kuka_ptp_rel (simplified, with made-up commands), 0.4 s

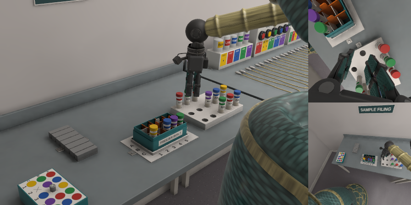R joints 132 42 46 103 -62 -72 -13, 737 -243 142, -1 1 -100, 85 -53 -1, 38. Torso joints 558. Base. Camera -213 491 669, 77 -46 -44, -50 -87 3

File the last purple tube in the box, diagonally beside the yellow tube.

PTP_REL {A1 -1.39, A2 3.45, A3 -1.42, A4 -6.54, A5 -1.03, A6 -2.16, A7 -8.55}
